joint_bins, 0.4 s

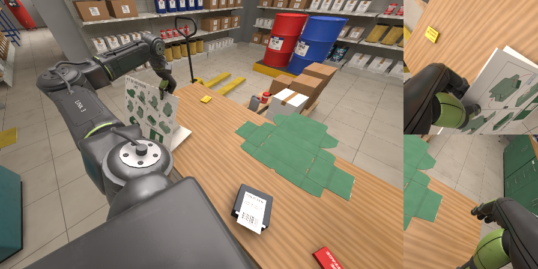R joints 86 30 -62 98 -124 98 -124, 551 -111 1124, 0 0 -100, 100 0 0, 96, tips 15 -12 123, 21 106 124, 4 106 125, -13 107 122, -28 104 102. L joints 71 109 -65 87 88 -84 -18, 232 674 1053, -46 14 -87, -88 -13 45, 0, tips 17 -41 124, 22 -54 125, 5 -52 124, -12 -50 121, -27 -49 109. Torso joints 444. Base. Head 57 46. Camera 65 71 1414, 38 59 -72, 84 -54 0

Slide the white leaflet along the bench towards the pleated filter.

128 128 128 128 128 128 128 255 128 128 128 128 128 128 128 128 128 128 128 128 128 128 128 124 116 127 75 130 134 86 0 128 128 128 128 128 128 128 128 128 128 127 129 128 128 128 128 128 128 128 128 128
